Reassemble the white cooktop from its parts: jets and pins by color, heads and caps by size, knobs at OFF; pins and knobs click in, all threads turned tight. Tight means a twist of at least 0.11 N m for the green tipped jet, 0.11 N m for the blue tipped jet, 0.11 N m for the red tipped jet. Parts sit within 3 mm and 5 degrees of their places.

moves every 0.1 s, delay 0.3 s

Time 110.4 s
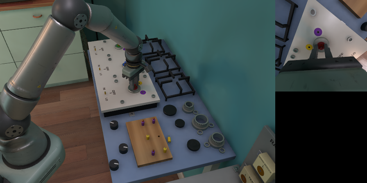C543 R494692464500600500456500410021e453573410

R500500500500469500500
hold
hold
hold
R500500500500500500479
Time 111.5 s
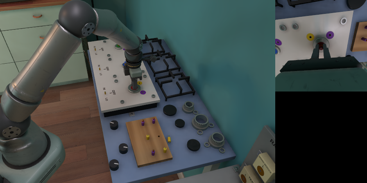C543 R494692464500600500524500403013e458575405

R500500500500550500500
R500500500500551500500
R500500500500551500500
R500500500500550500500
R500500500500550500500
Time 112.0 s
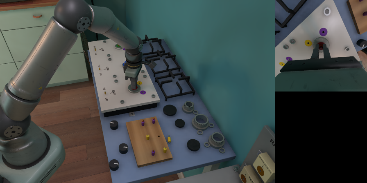C543 R494692464500600500453500412013e452573411

R500500500500551500500
R500500501500551500500
R500500501500550499500
R500500501500550499500
R500500501500551500500
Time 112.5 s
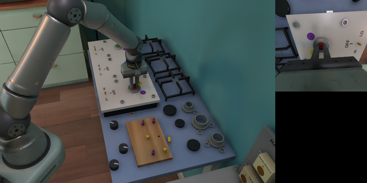C543 R494692464500600500400500500013e446573418

R501500501500551500500
R501500501500550499500
R501499500500551499500
R501499500500551500500
R501499500500550500500
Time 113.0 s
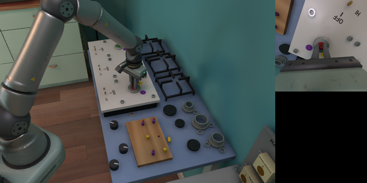C543 R494692464500600500444500583013e439573425

R501499500500550499500e485504516
R501499500500551499500
R501499500500551500500
R501499500500550500500
R501499500499551500500
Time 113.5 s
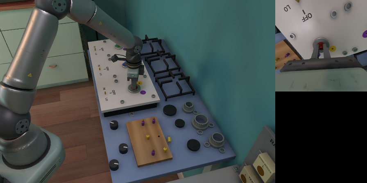C543 R494692464500600500529500596013e432575432

R501499500500551500500
R501499500500550500500
R501499500500550500500
R500499500500551500500
R500499500500551500500
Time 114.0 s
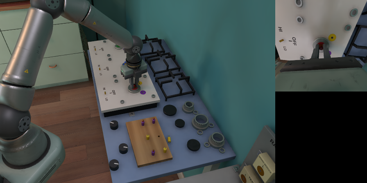C543 R494692464500600500596500529013e426579440

R500499500500551500500
R500499500500550500500
R500499500500550500500
R500499500500551500500e488515514
R500498500500540500500
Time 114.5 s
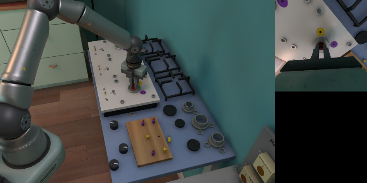C543 R494692464500600500577500436013e419585447

R500498500500518500500
R500499500500506500500
hold
hold
R499499500500501500510
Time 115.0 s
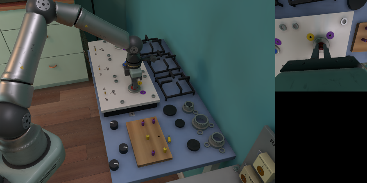C543 R494692464500600500524500403014e416590451

R499499500500501500509
hold
hold
R500496500
R500488500
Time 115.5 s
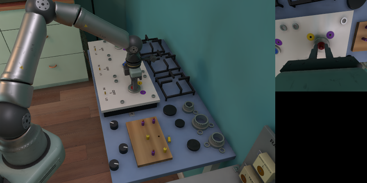C543 R494692464501600500523500403023e415589451

R500479498500499500500
R501472495500497500500
R502474489500494500503
R504481482500489500500
R507492474500484501500
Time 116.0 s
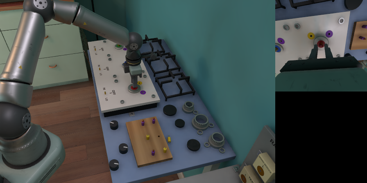C543 R494685464501600500524500403023e414585448

R509502465500480501500
R510509459500476500500
R510513455500473500500
R511515454500472500500
R512516454500472499500
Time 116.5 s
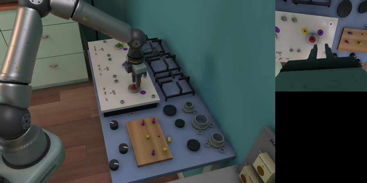C543 R498680447500600500555500416026e420577440

R511515454500473500500
R510515454499473500500
R511515455500473500500
R510514457500474500500
R509513461500477500500
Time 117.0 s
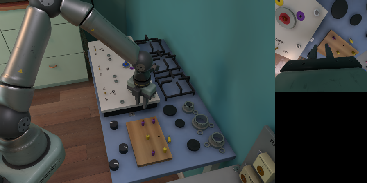C543 R504689421500600500590500456026e434573428

R507510469500481500500
R505507478500486500500
R503504486500491500500
R502502493500495499500
R501501498
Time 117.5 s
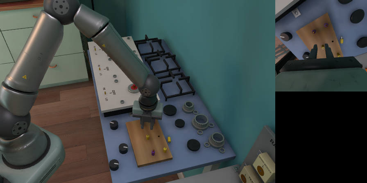C543 R508695403500600500600500493026e447572417

hold
R500500500
hold
R500503500
R499507499
R498512499
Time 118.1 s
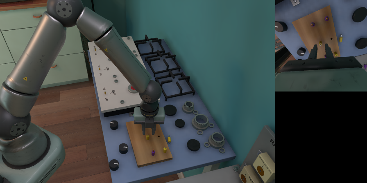C543 R509696400501600500600499499026e448572416

R499517499
R500517500
R500512500
R500507500
hold
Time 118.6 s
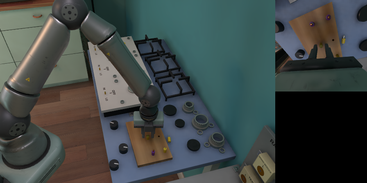C543 R508703400500600500600500499026e452576416

R500500500
R500499500500500500474
hold
R500500500
hold
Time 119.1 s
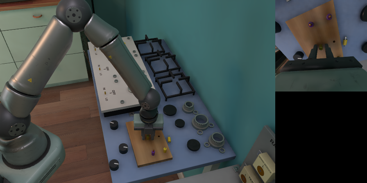C543 R508705400500600500600500499011e453577416

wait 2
R500498500
R500495500
R500490500
R499485503500499500500
R497480515499492500500
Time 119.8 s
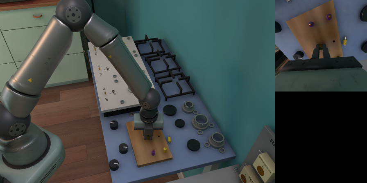C543 R508704400500600500600500499011e452576416

R495477527499484500500
R494476533500481501500
R494476534500481501500
R494478536500480500500
R493481538500478500500
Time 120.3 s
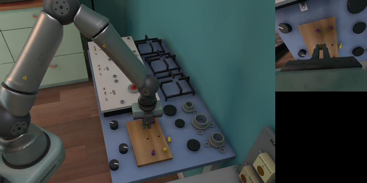C543 R506693410500600500598500519011e443570418

R493485540500477500500
R491489544500475500500
R491492547500473500500
R491495549500472500500
R491497551501471501500
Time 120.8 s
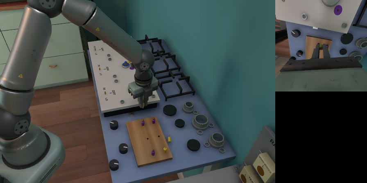C543 R503683432500600500581500559011e434567420

R491498551501471501500
R491498550500471500500
R490498551500471500500
R490498551500471500500
R491498550501471500500e499514517
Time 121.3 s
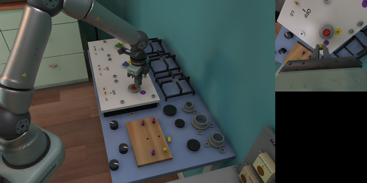C543 R498681460500600500537501593011e432570426

R491498550501472500500e500516518
R491499550500472500500
R492502547500473500500
R492506545501475500500
R492510541501476500500
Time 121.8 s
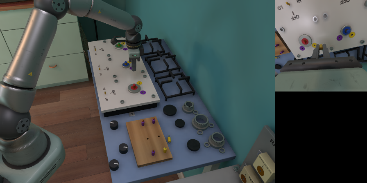C543 R493680488500600499481501598011e433579436

R493514538500478500500
R494517535500481500500
R494518530501483500500
R496513521501488500500
R498508512500493500500
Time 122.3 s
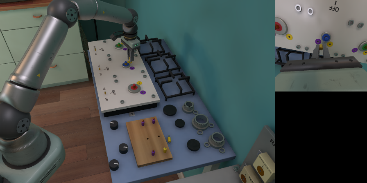C543 R488687513500600499438500578011e436593446

R499504506500496500500
hold
hold
hold
hold
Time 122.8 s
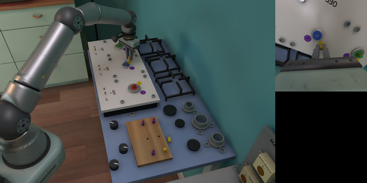C543 R487690518500600499430500571011e438599449

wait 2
R500501500
R501503501
R501505501
R500505500
hold
R500502500
hold
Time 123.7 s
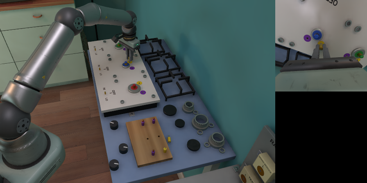C543 R488692518500600499430500572011e438600450

hold
R500507500
R500512500
R500515500
R500518500
R500517500
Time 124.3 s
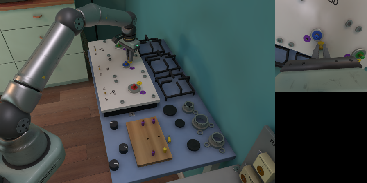C543 R487693518500600500430500572011e438601450

R500513500
R500508500
R500502500
R500500500
hold
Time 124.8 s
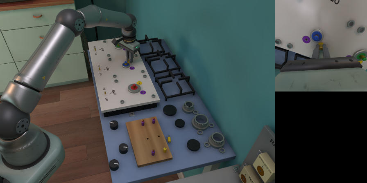C543 R487694518500600500430500572011e439601450

hold
R500500500500500500512
hold
hold
hold
R500496500
